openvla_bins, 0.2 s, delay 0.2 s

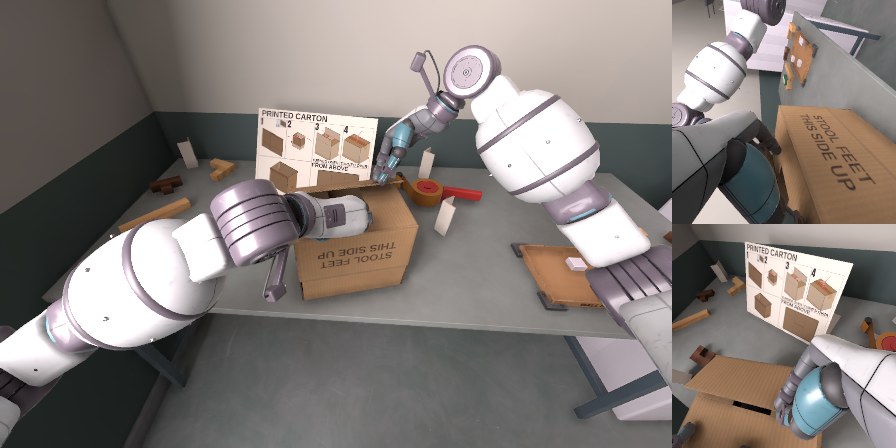R 99 -109 618, -48 87 12, -17 -22 96, 0, tips 17 46 151, 26 57 153, 9 55 82. L -1 -11 561, -10 -5 99, -98 17 -9, 65, tips 22 -1 153, 22 -119 154, 9 -54 93. Base. Head -7 43. Camera 1416, 0 -74 -68

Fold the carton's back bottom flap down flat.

128 134 132 124 129 125 0 128 129 128 128 127 128 128 128 129 127 125 129 130 123 112 155 127 129 128 128 128 128 128 128 128 128 128 128 128 128
